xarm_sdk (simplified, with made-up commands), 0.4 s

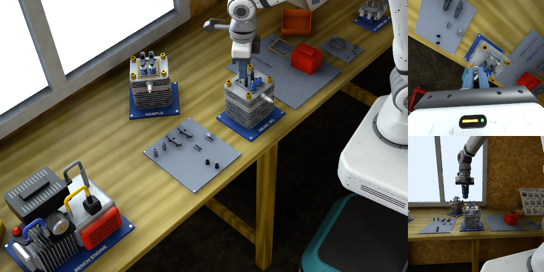R 467 204 207, 0 1 -100, 44 -90 0, 11. Base. Camera -150 1203 1247, 41 -53 -74, -83 -56 -6
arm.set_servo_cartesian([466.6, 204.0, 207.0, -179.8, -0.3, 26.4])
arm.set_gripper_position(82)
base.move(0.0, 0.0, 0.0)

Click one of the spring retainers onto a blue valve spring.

arm.set_servo_cartesian([446.5, 155.1, 190.0, -179.9, 0.1, 36.3])
arm.set_gripper_position(1)
base.move(-0.2, 0.0, 0.0)
